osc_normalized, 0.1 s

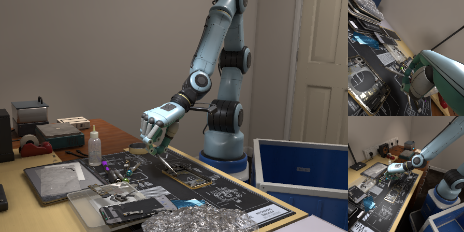R 422 459 59, 28 20 -94, 38 87 30, 0, tips 21 45 128, 22 65 130, 8 53 75, -12 51 66, -26 49 60. Camera 180 1314 361, 21 -96 -21, -98 -21 2

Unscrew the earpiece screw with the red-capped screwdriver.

[0.011, -0.018, -0.028, 0.007, 0.095, -0.067, 1.00, 0.000, 0.000, 0.000, 0.000, 0.000, 0.000, 0.000, 0.000, 0.000, 0.000, 0.000, 0.000, 0.000, 0.000, 0.000]
